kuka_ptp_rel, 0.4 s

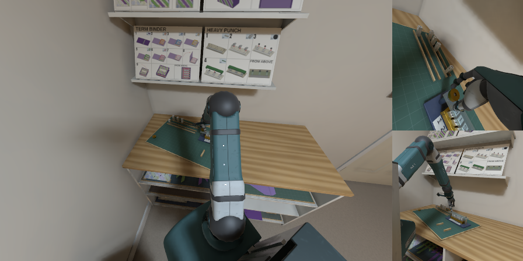R joints 28 37 102 4 0, 609 -270 98, 0 0 -100, 89 -46 1, 10, tips 0 32 125, 30 69 126, 7 45 70. Torso joints 663. Base. Head -30 43. Camera 12 132 770, 63 -36 -69, -50 -87 0

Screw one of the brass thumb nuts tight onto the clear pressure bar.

PTP_REL {A1 -0.01, A2 -0.04, A3 0.05, A4 -0.02, A5 0.00}
GRIP(0.0)
SET_thumb({thumb_x 15.5, thumb_y 10.3, thumb_z -1.3})
SET_index({index_x -7.3, index_y -11.6, index_z -3.3})
